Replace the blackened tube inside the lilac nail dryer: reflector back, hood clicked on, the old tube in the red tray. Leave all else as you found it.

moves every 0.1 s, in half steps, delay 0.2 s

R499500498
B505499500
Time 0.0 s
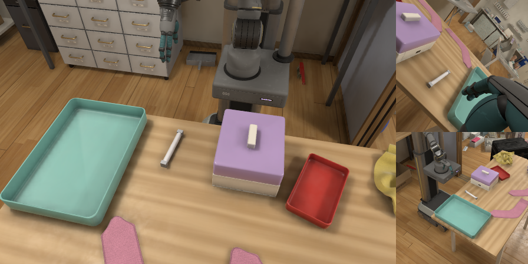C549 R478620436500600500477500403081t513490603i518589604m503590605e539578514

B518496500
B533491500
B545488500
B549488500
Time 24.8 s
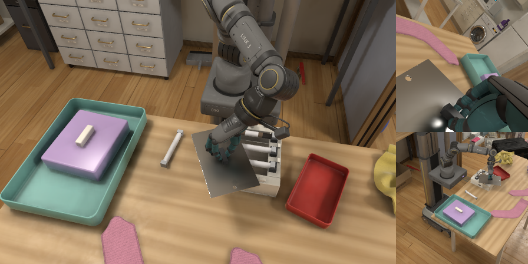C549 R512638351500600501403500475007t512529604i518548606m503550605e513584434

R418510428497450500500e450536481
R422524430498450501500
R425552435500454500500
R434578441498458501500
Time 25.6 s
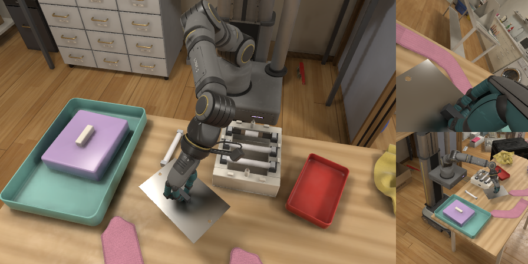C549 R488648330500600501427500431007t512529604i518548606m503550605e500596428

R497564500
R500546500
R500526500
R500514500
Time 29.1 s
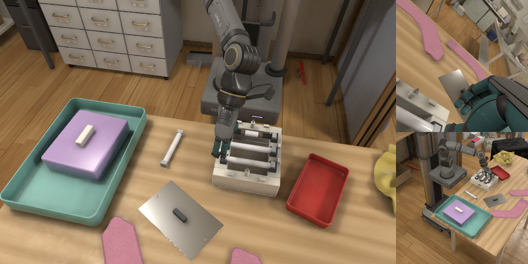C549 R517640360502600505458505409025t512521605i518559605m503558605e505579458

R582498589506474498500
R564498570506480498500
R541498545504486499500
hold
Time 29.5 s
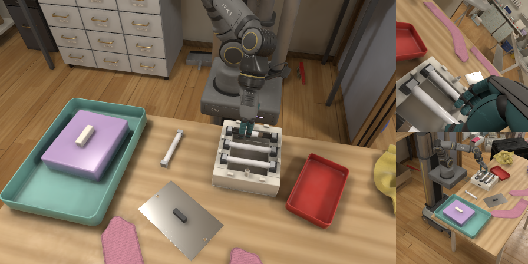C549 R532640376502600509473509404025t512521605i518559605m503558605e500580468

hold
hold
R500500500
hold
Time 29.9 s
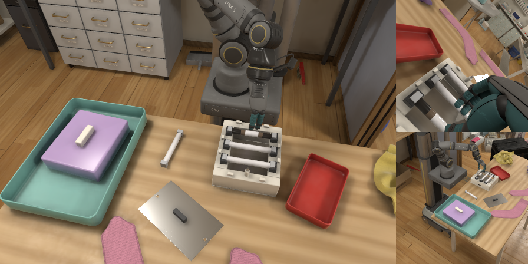C549 R537640382502599510479510403025t512521605i518559605m503558605e497582469

hold
hold
R500500497
hold
hold
R500500500
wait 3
R499516498
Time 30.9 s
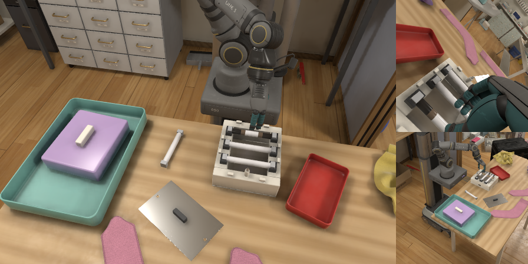C549 R537640382502599511479511403025t512521605i518559605m503558605e498582469

R499532498
R498550497499500498500
R498556497
R498556497
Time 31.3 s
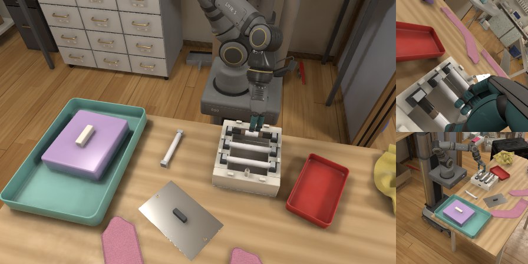C549 R537643382502599511479511403025t512521605i518559605m503558605e498582469

R499550498
R499534498
hold
hold
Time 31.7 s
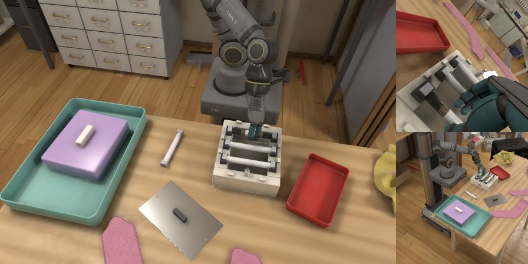C549 R537651382502599510479510403025t512521605i518559605m503558605e500581468

R498502501
hold
hold
R499500498t500507500i500495500m500495500
hold
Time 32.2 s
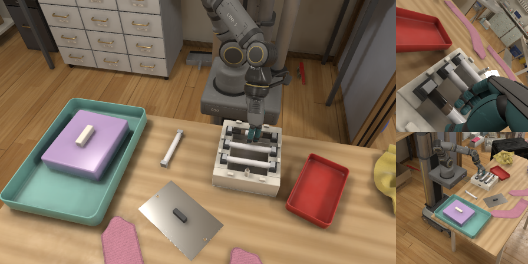C549 R537653382502599510479510403025t512521605i518559605m503558605e500580468

Rm500495500
Rt500506500i500495500m500495500
Rt500501499i500495500m500495500
Ri500495500m500497500
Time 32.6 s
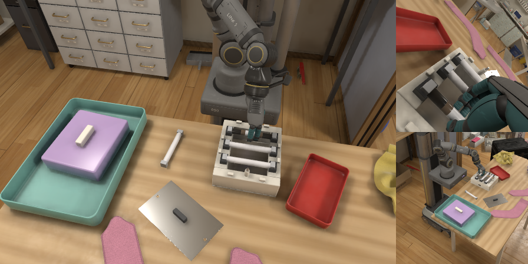C549 R537653382502599510479510403015t512526605i518554605m503553605e500580468

Rt501505498i499499499m500499499
Rt501509498i499499499
Rm500499499
hold
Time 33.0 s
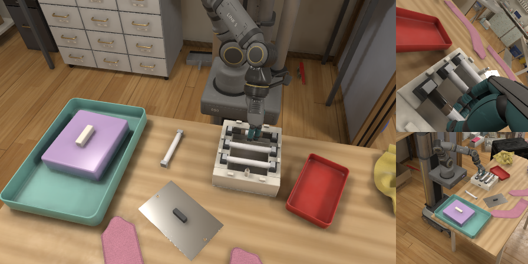C549 R537653382502599510479510403013t512526605i518551605m503551605e500580468

hold
R499492498
R499482498
R499472498
R499464498
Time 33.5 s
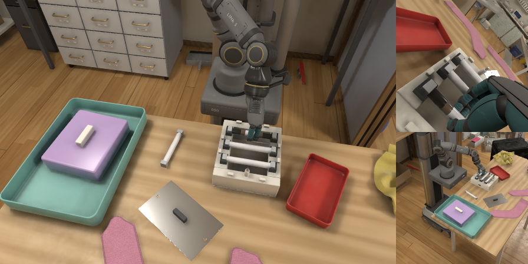C549 R537653382502599510479510403012t512527605i517552605m503552605e500580468

R499458498
R500458500
R500468500t500505499i500496499
hold
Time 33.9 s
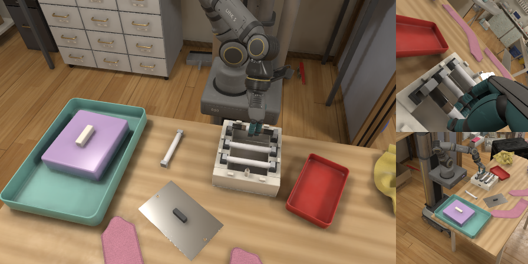C549 R537647382502599510479510403012t512528605i517553605m503552605e499581468

hold
hold
hold
R511486488500492500500
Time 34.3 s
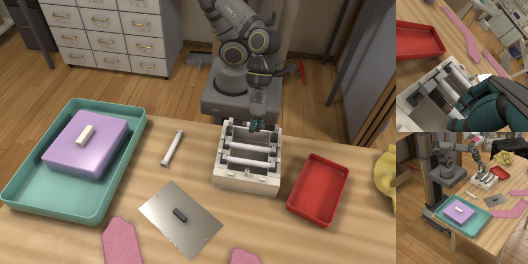C549 R537644382502599510479510403012t512527605i518552605m503552605e498582469

R524474476498484501500
R546468458497472500500
R562472445496462501500
R575482436494456499500
R580488432493454500500
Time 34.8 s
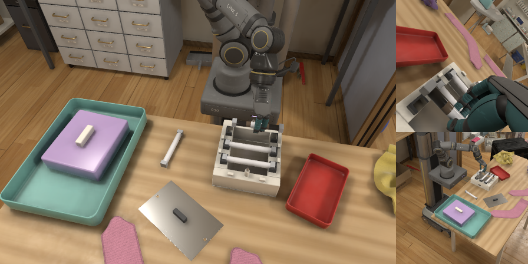C549 R540641379501600510486510401012t512527605i518552605m503552605e499581466

R581494431493452500500
R578496431492452499500
R580498430492452499500
R578500431493452497500
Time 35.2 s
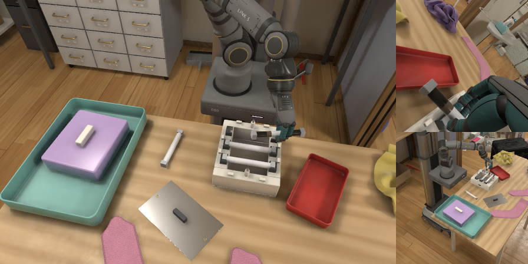C549 R552639369499600507510507401012t512527605i518552605m503552605e504580456

R580508430493452497500
R578520431493452497500
R572546435493456497500
R563568444495462496500
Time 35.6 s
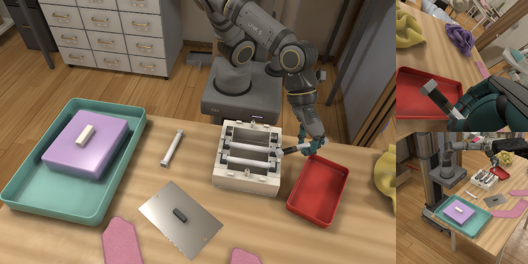C549 R565638358498600504536504407012t512527605i518552605m503552605e506583442

R544578462496474498500
R524574478498484497500
R509550491
R502528499
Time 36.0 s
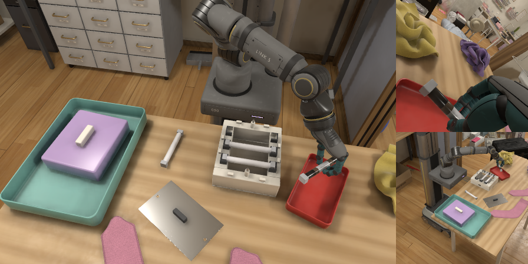C549 R576647349499600501555501416012t512527605i518552605m503552605e508591428

hold
hold
hold
hold
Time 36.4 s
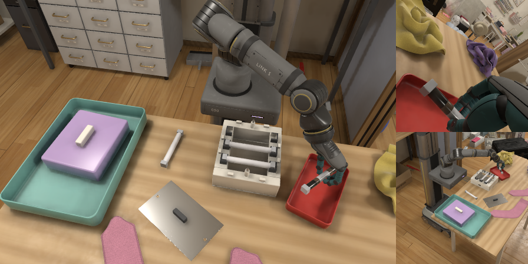C549 R577653348500600500558500418012t512527605i518552605m503552605e508593425

hold
R497498500
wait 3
R500518500
R502540499
R503558498e503514483
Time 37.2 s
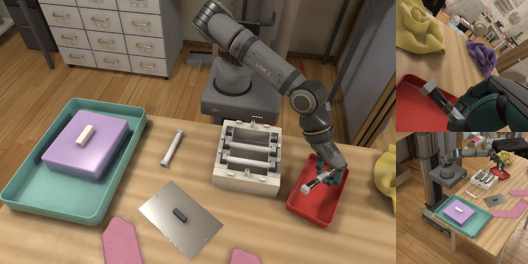C549 R577653348500600500558500418012t512527605i518552605m503552605e508593425

R502562496e505516482
R500554497e503514483
R502542499498500501500e504510488
R500524500e503506493
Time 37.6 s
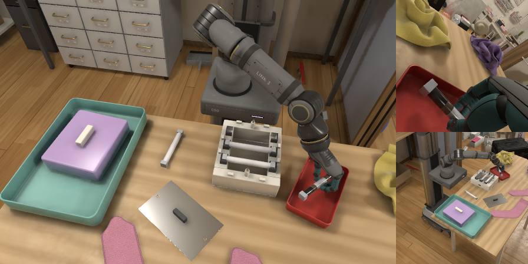C549 R577662347500600500558500418012t512527605i518552605m503552605e508595423

Re502502496
hold
hold
hold
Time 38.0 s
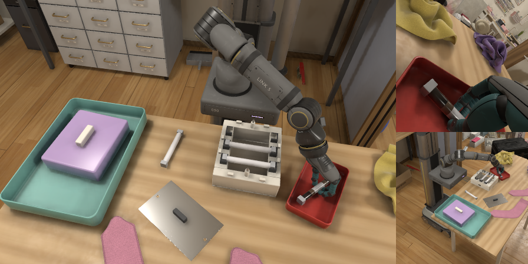C549 R578666347500600500557500418012t512527605i518552605m503552605e509596422

hold
Rt500503499i500499499m500499499
Rt501500500i500499500m500499500
Rt500499500i500501500m500501500
Rt500498500i500502500m500502500
Rt500498500i500503500m500503500
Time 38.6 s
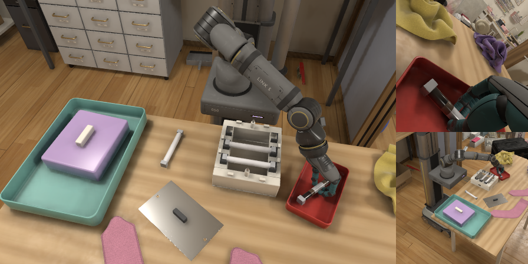C549 R578666347500600500558500418013t512527605i518552605m503552605e509596422

Rt500497500i500503500m500504500
Rt500495500i500504500m500504500
hold
hold
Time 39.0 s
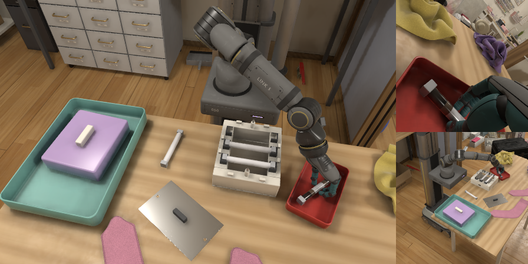C549 R578666347500600500558500418018t512524605i518555605m503555605e509596422

Rt500499499
hold
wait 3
R497476500
R497450500
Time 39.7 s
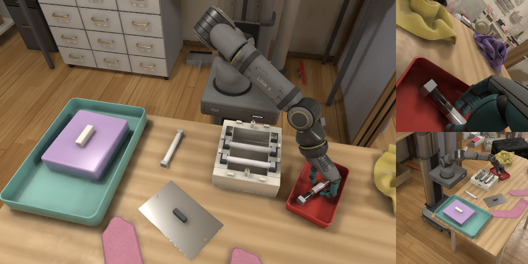C549 R578666347500600500558500418025t512520604i518558605m503558605e509596422

R490414502500498500500
R479394508500496500500
R454388518500492500500
R429396528502488499500e442492550
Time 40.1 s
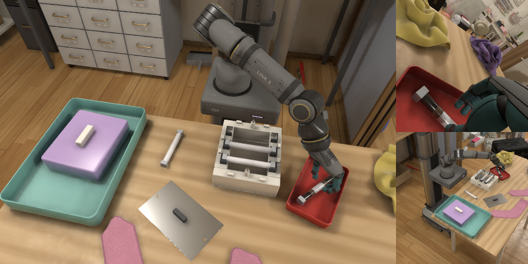C549 R577658347500600500558500418025t512520604i518558605m503558605e508595423

R401422537502482499500e422506557
R384446544502480499500e410520560
R372472548500476500500
R369486550500476500500
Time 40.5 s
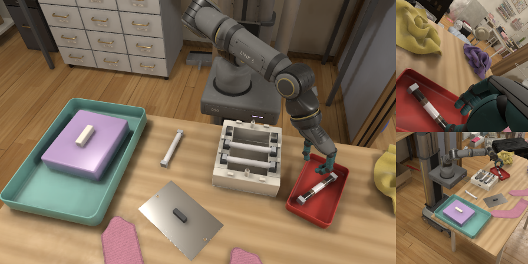C549 R566643351500600500563500422025t512520604i518558605m503558605e501593430

R367496551501476502500
R366498552501476502500
R366500552503476500500e429556562
R365500551503476500500e436560559
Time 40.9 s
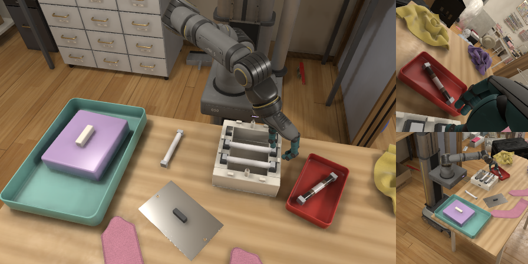C549 R546640359500600499572500431025t512520604i518558605m503558605e486598441

R365502551502476499500
R365502551500476500500
R365502551500476500500
R366502549501476502500
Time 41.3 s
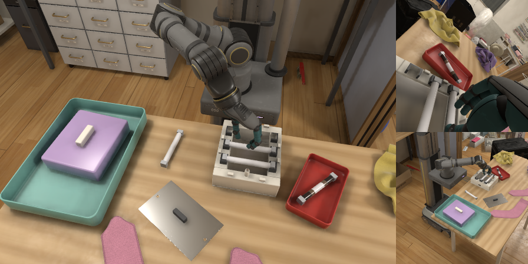C549 R525640367500600499581500441025t512520604i518558605m503558605e476606451

R367502551503476500500
R367502551503476500500e481540528
R367508551503476500500
R371520549501476502500
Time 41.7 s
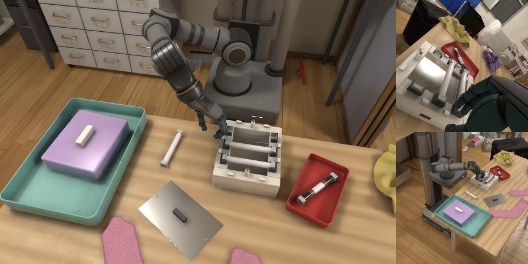C549 R504640374500600499588500452025t512520604i518558605m503558605e470613459

R384546544501478502500
R406570536501482502500
R437580525
R466574511
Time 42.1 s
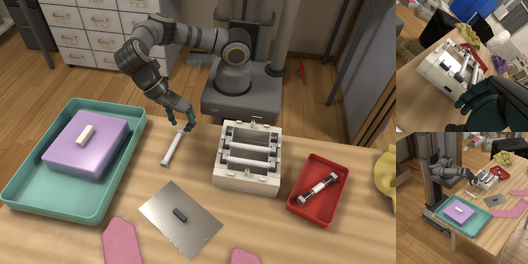C549 R485644382500600499593499463025t512520604i518558605m503558605e468619463

R486550505e492530503
R496528501e496518501
hold
hold
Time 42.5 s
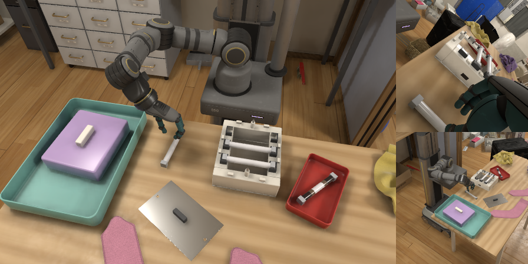C549 R478654384500600499594500467025t512520604i518558605m503558605e466625465

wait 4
R502500499
hold
hold
hold
R505514497
R507530495502498499500
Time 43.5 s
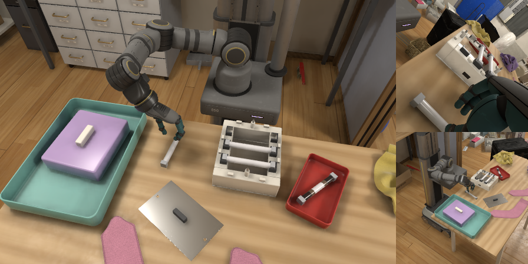C549 R479655384500600500594500466025t512520604i518558605m503558605e466626465

R508546494
R507552495
R503552498
R502546499
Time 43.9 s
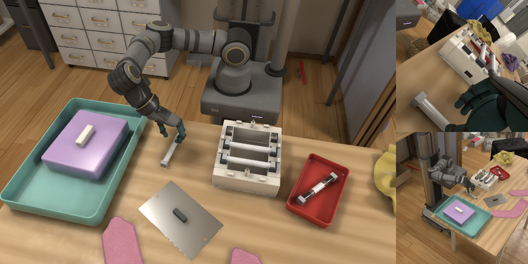C549 R479659384500600500594500467025t512520604i518558605m503558605e466627465

R502532499
hold
hold
R500502500
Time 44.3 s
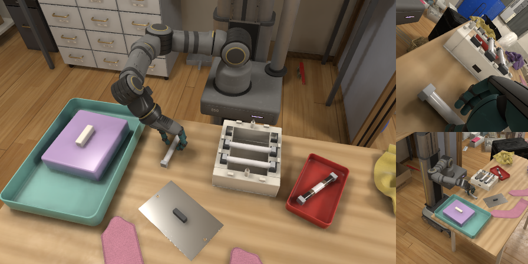C549 R480666383500600500594500467025t512520604i518558605m503558605e465630465

hold
hold
Rt501508500i500493500m500493500
hold
hold
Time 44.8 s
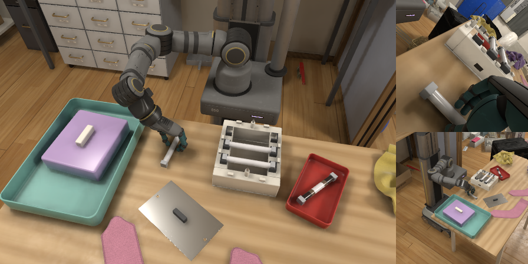C549 R480667383500600500594500467025t512521604i518558605m503558605e465631465

hold
Rt500504500i500498500m501498499
Rt500506500i500497500m501497499
Rt500508500i500496500
Rt500509499i500495499m501496499
Rt500510498i500494498m500496498
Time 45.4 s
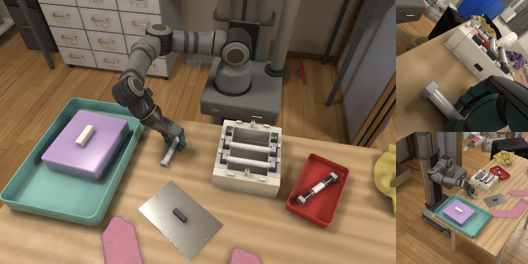C549 R480667383500600500594500467013t513527605i518552606m504552605e465630465

Rt500511496i500494497m500495498
hold
hold
hold
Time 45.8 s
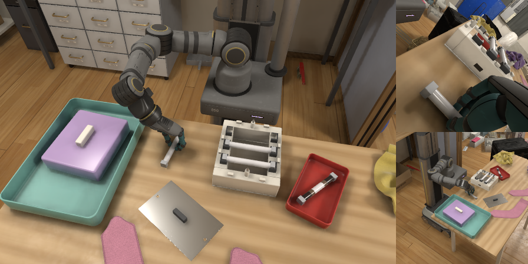C549 R480667383500600500594500467011t513528606i518551606m504551605e465630465

hold
R500484500
R500468500
R499456498
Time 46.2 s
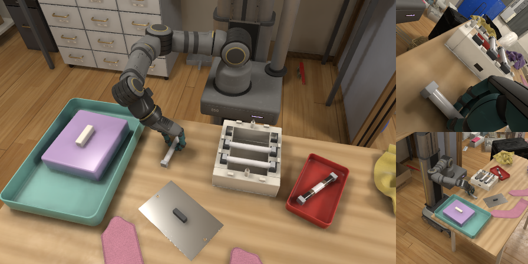C549 R480667383500600500594500467011t513528605i518551605m504551605e465630465

R499456498
R502468499e501494494
Re499502496
hold
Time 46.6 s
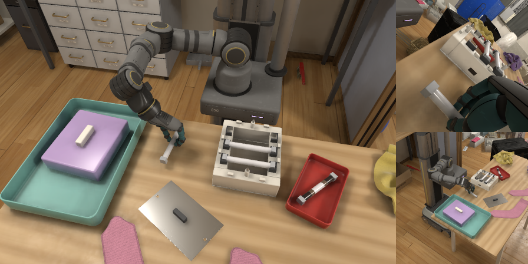C549 R480661383500600500594500467011t513528605i518551605m504551605e466628465

hold
hold
R502472499500502500500
R507442500500506500500
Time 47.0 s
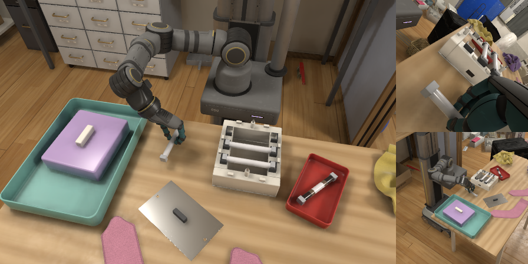C549 R480660383500600500594500467011t513528605i518551605m504551605e466628465

R523414498498518501500
R542404497500530503500
R558414499500540503500
R567432497501546502500
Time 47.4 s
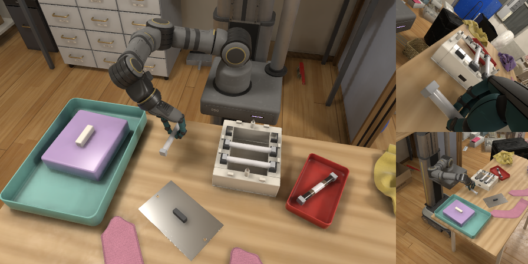C549 R482651383500600500593500463011t513528605i518551605m504551605e466625465

R571454497501550502500
R573470496501550502500e521454537
R573482496501550502500e524456537
R571490497501550502500e527452535
